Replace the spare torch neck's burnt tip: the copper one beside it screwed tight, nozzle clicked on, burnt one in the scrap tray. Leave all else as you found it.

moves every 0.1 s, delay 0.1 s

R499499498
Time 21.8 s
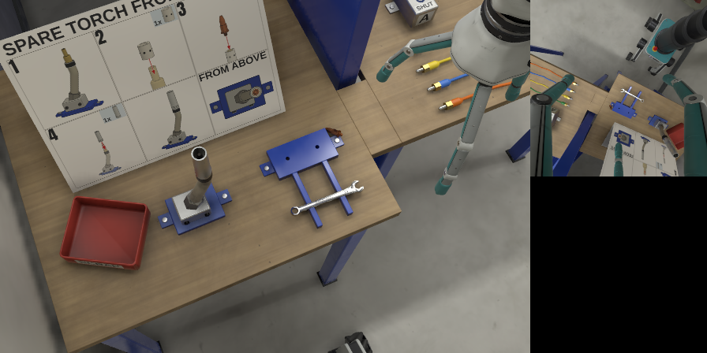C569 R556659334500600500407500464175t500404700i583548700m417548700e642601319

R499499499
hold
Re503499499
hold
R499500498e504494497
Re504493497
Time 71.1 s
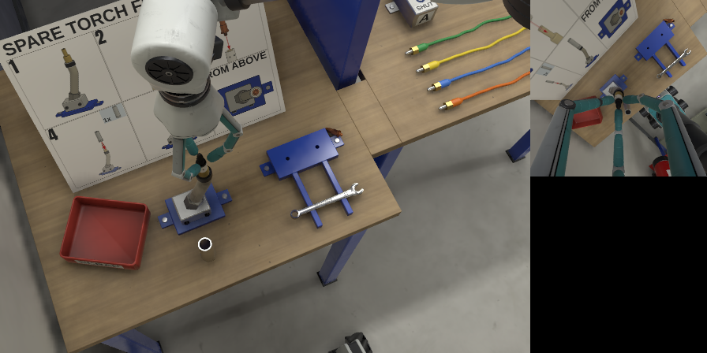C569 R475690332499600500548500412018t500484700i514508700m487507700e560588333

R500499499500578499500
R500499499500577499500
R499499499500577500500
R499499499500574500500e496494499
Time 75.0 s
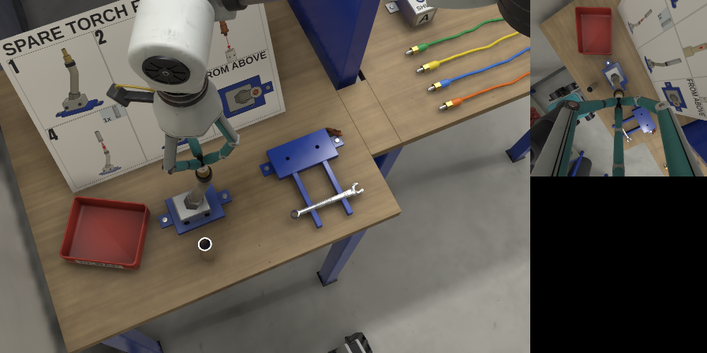C569 R475690332500600499539500592005t500491699i508504699m492504699e560591333

R500498499500423500500e498500499
R500498499500423500500
R499498499500422500500
R499499498500422501500
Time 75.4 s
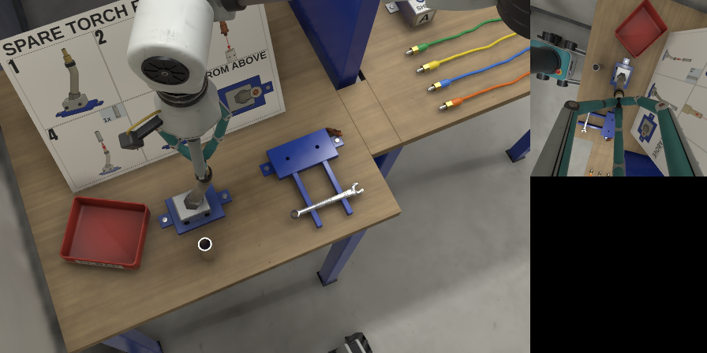C569 R475690332501600500461501592005t500491699i508504699m493505699e560591333

R500498498500426501500
R500498499500445500500
R499498499501467500500
hold
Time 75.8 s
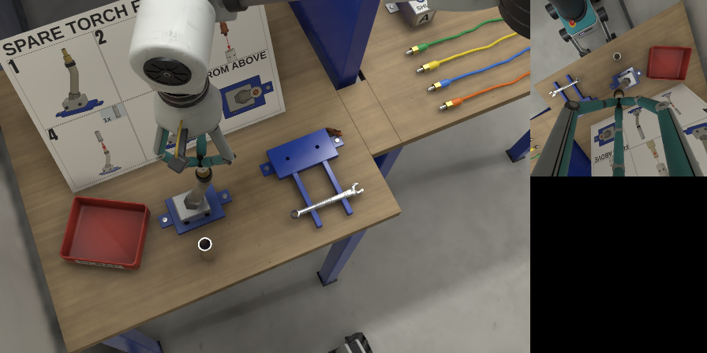C569 R476690332500600500410500544005t500492699i508505699m493505699e561591333

Rt500511496i485491494m514492494
R499498498500498500500
hold
hold
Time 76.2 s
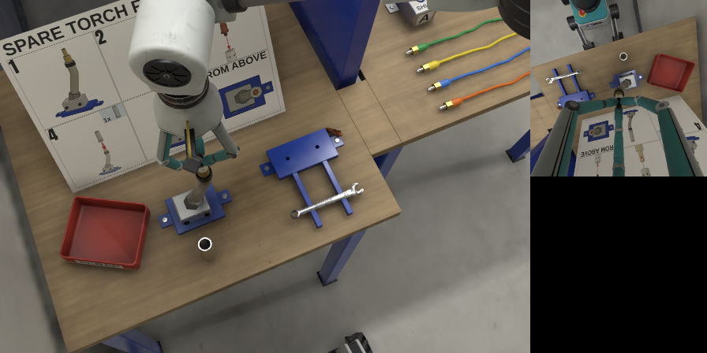C569 R475690332500600500407500537005t500492699i508505699m492505699e560591333

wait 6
Rt500506498i493496497m508496497
Rt500501500i500500501m501500500
Rt500499500i501500500m499500500
Rt500498500i501501500m499501500
Rt500498499i502501499m499501499
Rt500498500i502501500m498501500
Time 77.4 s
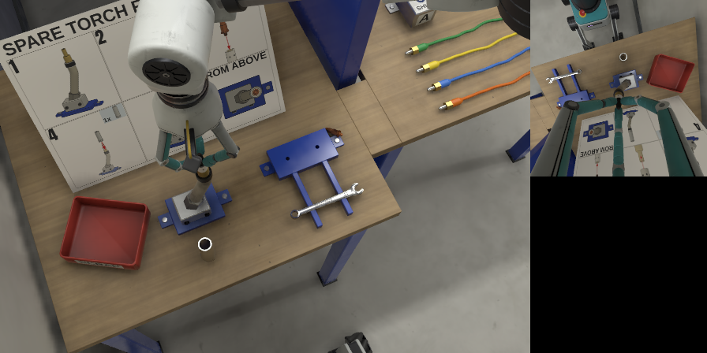C569 R475690332500600500407500537009t500489700i509506700m490506700e560591333

Rt500496500i504502500m496502500
Rm497502500
hold
hold
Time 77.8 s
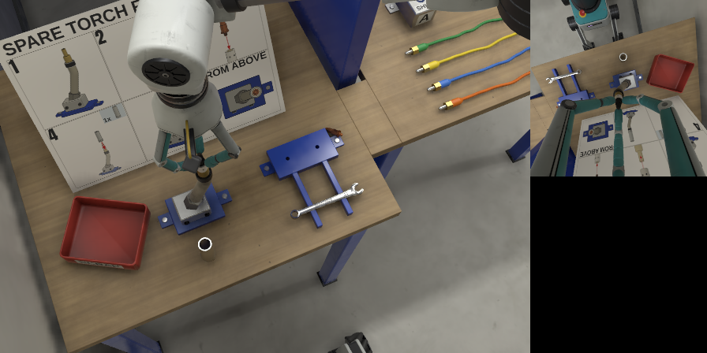C569 R475690332500600500407500537018t500485700i513508700m487508700e560591333

R500499499500512500500
R500499499500534500500
R500499499500555500500
R499499499500568500500
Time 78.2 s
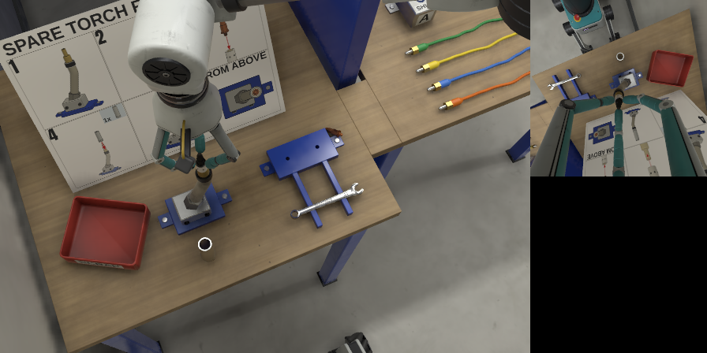C569 R475690332500600500419500559018t500485700i513508700m487508700e560591333

R499499498500574500500
R499499498500576500500
R500499498500577500500
R500499499500577500500
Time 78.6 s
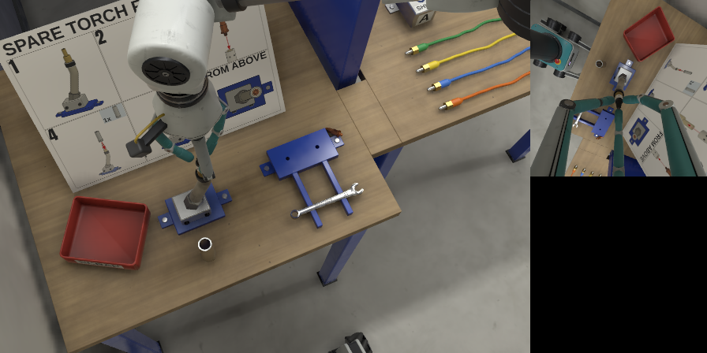C569 R475690332500600500483500599018t500485700i513508700m487508700e560591333

R500499499500577500500e498499500
R499499499500577500500
R499498499500578500500
R499499498500578500500
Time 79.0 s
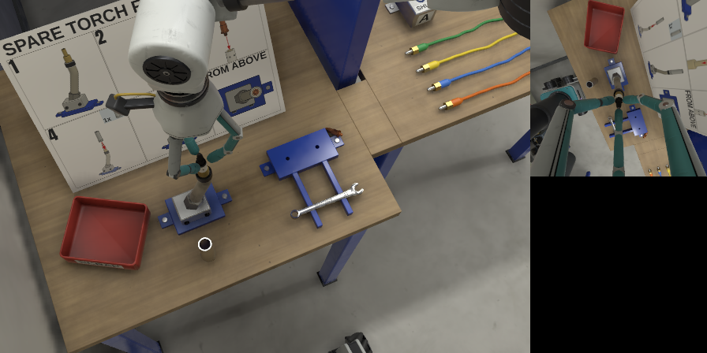C569 R475690332500600499559500581018t500485700i513508700m487508700e560591333

R500499498500578500500
R500499499500577500500
R500499499500577500500
R499499499500577500500e498497500
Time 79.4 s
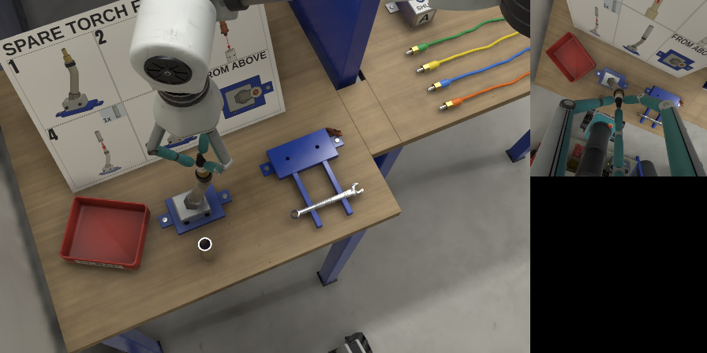C569 R475690332499600499599501513018t500485700i513508700m487508700e561591333

R499499498500578499500
R499499498500578499500
R500499498500578500500
R500499499500577500500
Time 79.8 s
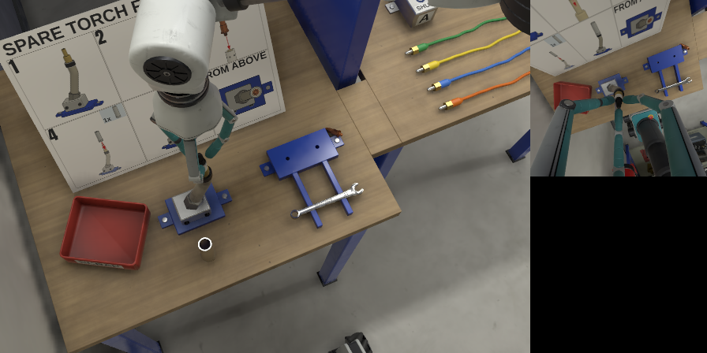C569 R475690332500600500578500437018t500485700i513508700m487508700e560590333

R500499499500577500500
R500499499500577500500
R499499499500578500500
R499499499500578500500
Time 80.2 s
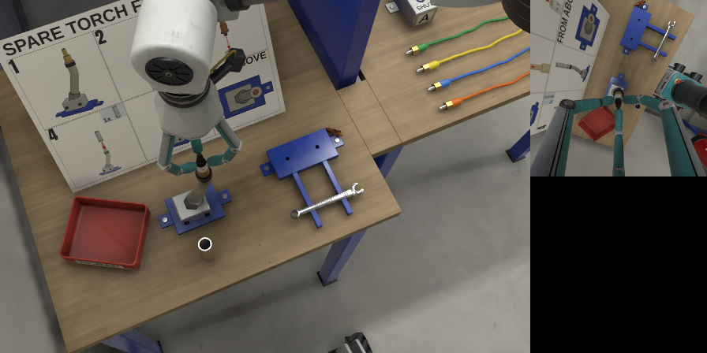C569 R475690332499600500509500400018t500485700i513508700m487508700e561589333

R499499499500578500500
R499499499500577500500e496496499
R499499498500565499500
R500498498500544500500
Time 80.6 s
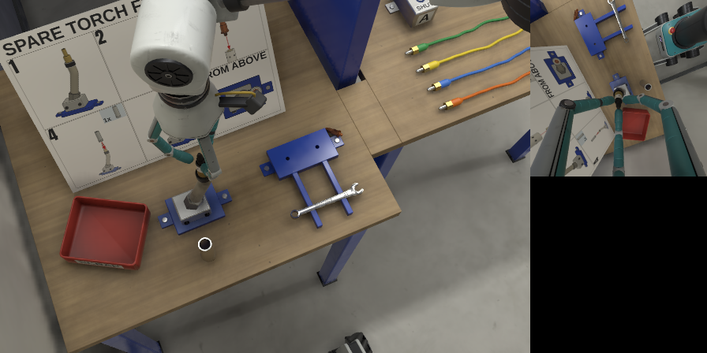C569 R475690332500600500436500423018t500485700i513508700m487508700e560588333

R500499498
hold
R500499499500503500500
hold
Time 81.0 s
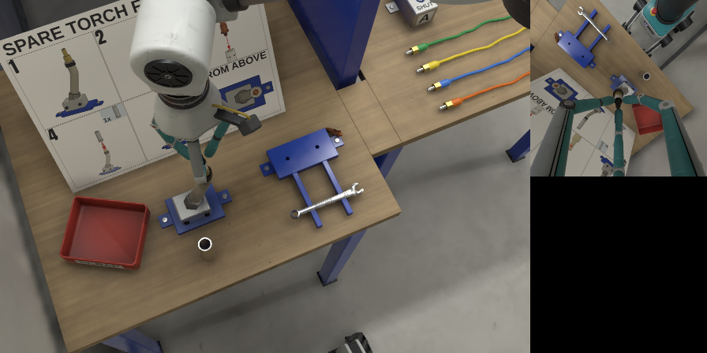C569 R475690332499600501422500438018t500485700i513508700m487508700e560588333

Rt500505500i495497500m504497500
hold
Rt500505500i495497500m505497500
Rt500505500i495497500m505498500
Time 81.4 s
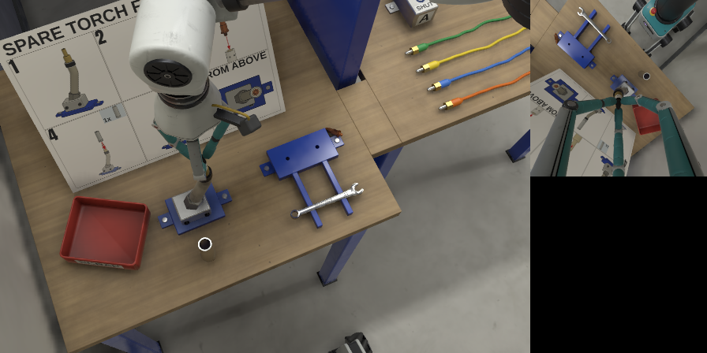C569 R475690332500600500422500438008t500490700i509505700m491505700e560588333

Rt500501500i495497500m501500500
Rt500504498i496498498m504498498
Rt500508496i491495495m510494495
Rt500511496i488493494m513492494
R499499499500488500500t500508497i490494496m510494496
R499498499500467500500
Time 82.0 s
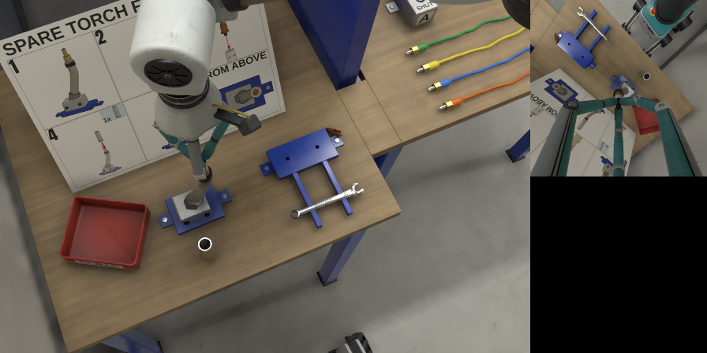C569 R475690332500600500422500438005t500491699i507504699m492505699e560588333

R499498499500446500500i490494496m510494496
R499498499500432500500t500508497m511494496
R499499499500426500500
R499499499500423500500t500509497i489493495m512494495
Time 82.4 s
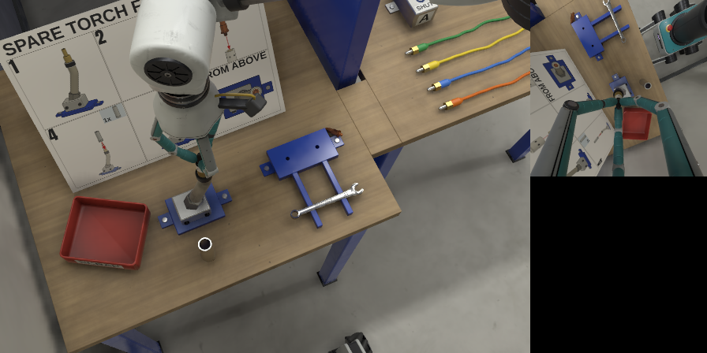C569 R475690332500600500454500411006t500491699i507505699m492504699e560589333

R499498498501423500500t500510496i487492494m513493494
R499498498501422500500t500511496
R499498498500422500500i486491494
R499498498500422500500
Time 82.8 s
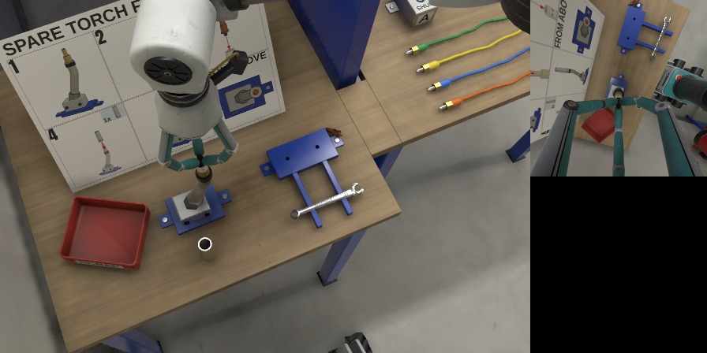C569 R475690332500600500541500409005t500491699i507505699m492505699e560590333

R499498498500422500500
R499498498500423500500
R499498498500423500500
R499498498500423500500
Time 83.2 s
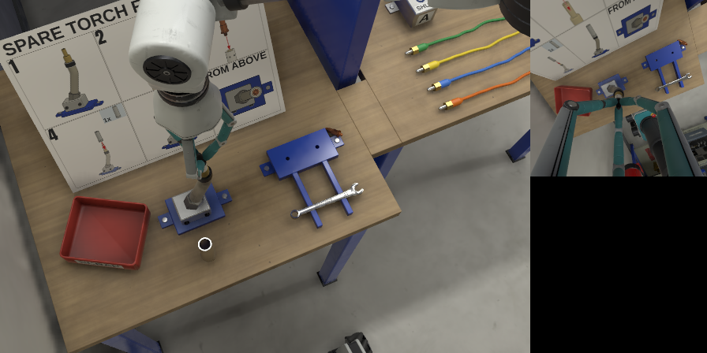C569 R475690332500600500594500467005t500491699i507505699m492505699e560591333

R500498498500422500500
R500498498500422500500
R500498498500422500500
R500498498500422500500
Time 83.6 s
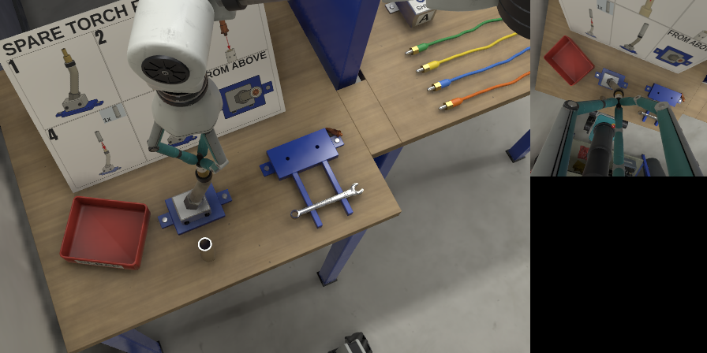C569 R475690332500600500589500545005t500491699i507505699m492505699e560591333

R500498498500422500500
R500498498500422500500
R500498498500423500500
R500498498500423500500
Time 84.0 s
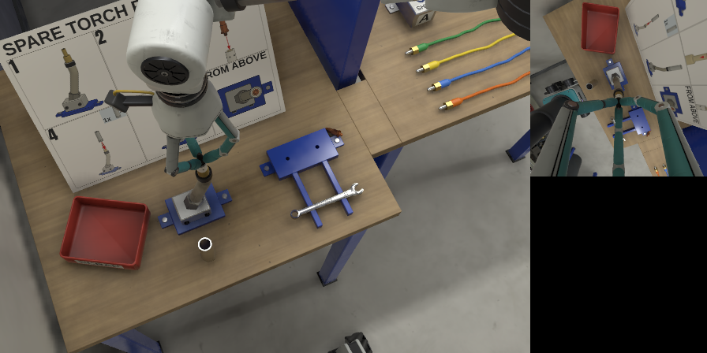C569 R475690332500600500529500596005t500491699i507505699m492505699e560591333

R500498498500423500500e500498501
R500498498500422500500
R500498499500422500500
R500498499500422500500
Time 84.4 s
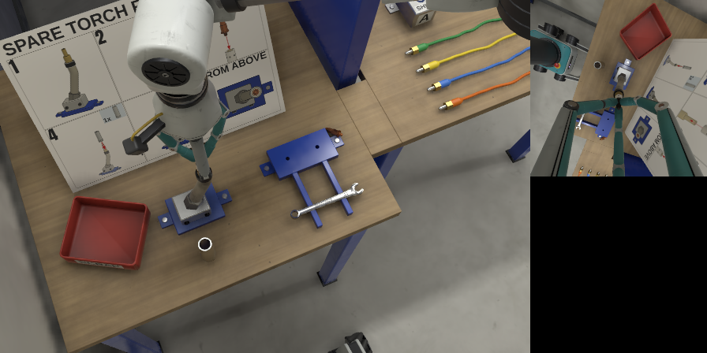C569 R475690332500600500461500592005t500492699i507505699m492505699e560591333

R500499499500435500500t500509497i486490493m514492494
R500499499500456500500
hold
hold
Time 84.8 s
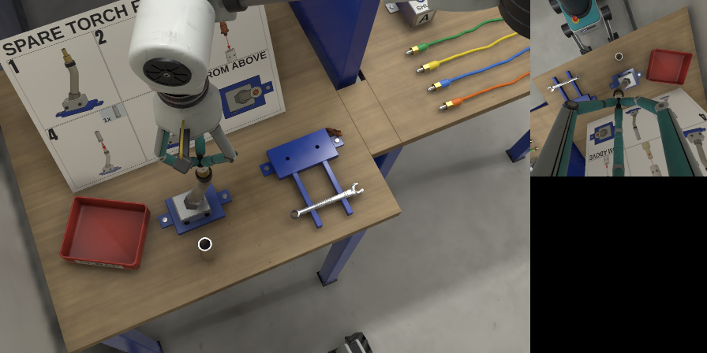C569 R475690332500600500409500541005t500491699i507505699m492505699e561591333

hold
hold
hold
Rt500505498i493495497m507496497
Rt500499500i499500500m500500501
